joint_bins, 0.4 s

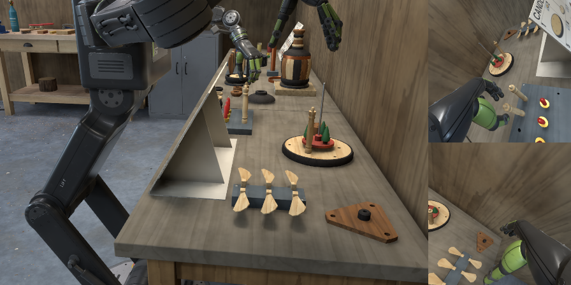R joints 98 54 -66 119 -104 98 -119, 448 -202 375, 0 0 -100, 100 0 0, 96, tips 15 -12 123, 21 106 124, 4 106 125, -13 107 122, -28 104 102. L joints 70 106 -81 121 113 -47 -41, 321 392 179, 0 0 -100, -71 70 0, 37, tips 15 -21 125, 24 -73 126, 6 -73 126, -9 -40 66, -21 -39 60. Torso joints 451. Base. Camera 362 -1007 464, -11 93 -36, 99 12 1

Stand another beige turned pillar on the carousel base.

128 128 128 128 128 128 128 255 128 128 128 128 128 128 128 128 128 128 128 128 128 128 128 126 126 124 127 126 133 126 99 128 128 128 128 128 128 128 128 128 128 128 128 128 128 128 128 128 128 128
